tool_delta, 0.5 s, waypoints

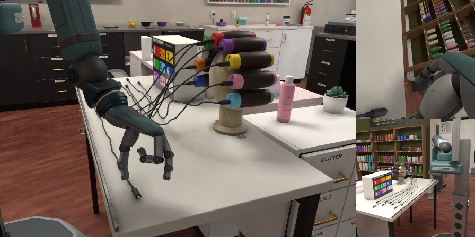R -58 310 501, 5 91 -42, 96 -17 -24, 48, tips 15 3 124, 15 89 125, 7 43 74. Camera 370, 1 36 93, 100 -2 0

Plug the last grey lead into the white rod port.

R495489496494478477471t501522483i501482483m500500500
